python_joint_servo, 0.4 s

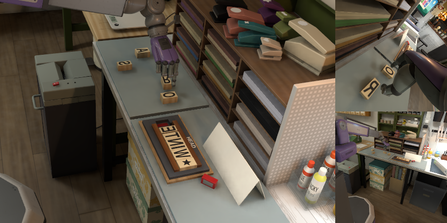R joints 9 76 202 -39 -74 95, 719 -212 829, 2 -1 -100, -4 -100 1, 35, tips 16 11 122, 15 84 123, 6 36 86, -9 31 78, -18 32 70. Torso joints 698. Base. Camera 75 -1214 1613, 43 66 -61, 87 -49 8
arm.servo_j([0.151, 1.320, 0.202, -0.676, -1.290, 1.650])
arm.gripper.move(0.035)
arm.move_thumb(0.016, 0.011, 0.122)
arm.move_index(0.015, 0.084, 0.123)
arm.move_middle(0.006, 0.036, 0.086)
arm.move_ring(-0.009, 0.031, 0.078)
arm.move_little(-0.018, 0.032, 0.070)
torso.move(0.698)
base.move(0.000, 0.000, 0.000)

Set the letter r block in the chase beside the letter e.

arm.servo_j([0.093, 1.327, 0.248, -0.636, -1.487, 1.867])
arm.gripper.move(0.034)
arm.move_thumb(0.016, 0.010, 0.122)
arm.move_little(-0.018, 0.033, 0.071)
